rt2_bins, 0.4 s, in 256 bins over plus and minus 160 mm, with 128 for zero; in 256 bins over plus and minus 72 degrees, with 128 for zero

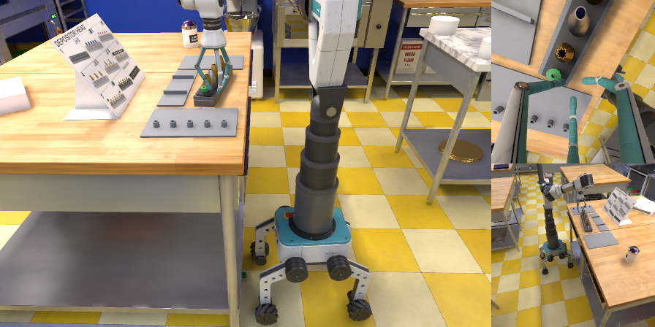R 371 -113 971, 0 -1 -100, -97 23 0, 41, tips 0 -24 199, 24 14 199, -24 14 199. Base. Camera 306 1061 1438, -2 -83 -56, -100 4 -2

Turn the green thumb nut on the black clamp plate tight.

0 145 121 127 128 128 128 189 128 126 128 128 128 128 128 128 128 128 128 128
